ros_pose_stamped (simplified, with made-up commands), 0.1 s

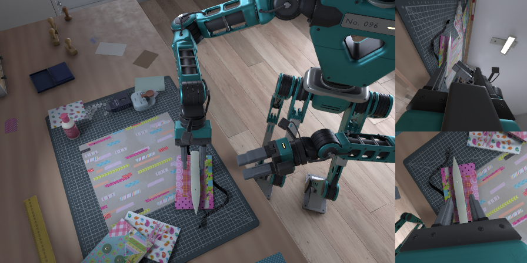R 468 -373 68, 40 13 -91, 33 -94 1, 38. L 468 -233 114, 41 -86 -29, 9 -28 96, 66. Camera 921 -220 868, -56 -18 -81, -29 96 -1
right_pose: {position: {x: 0.4683, y: -0.3730, z: 0.0677}, orientation: {x: -0.962, y: -0.166, z: -0.213, w: 0.029}}
right_gripper: {position: 0.0381}
left_pose: {position: {x: 0.4684, y: -0.2330, z: 0.1141}, orientation: {x: 0.787, y: 0.163, z: 0.143, w: 0.577}}
left_gripper: {position: 0.0660}

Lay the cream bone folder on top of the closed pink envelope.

right_pose: {position: {x: 0.4478, y: -0.3800, z: 0.1085}, orientation: {x: -0.962, y: -0.167, z: -0.212, w: 0.029}}
left_pose: {position: {x: 0.4683, y: -0.2330, z: 0.1142}, orientation: {x: 0.787, y: 0.163, z: 0.143, w: 0.577}}
